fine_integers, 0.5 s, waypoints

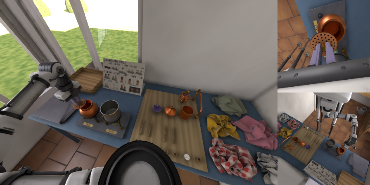R 573 370 253, -1 -1 -100, 97 -25 -1, 11. Base. Camera 249 2 700, 68 2 -74, 3 -100 0
57346,37031,25313,24795,19284,-138,1146,0,0,0

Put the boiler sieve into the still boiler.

57513,38021,22189,24811,19295,-52,0,-18,14,-1
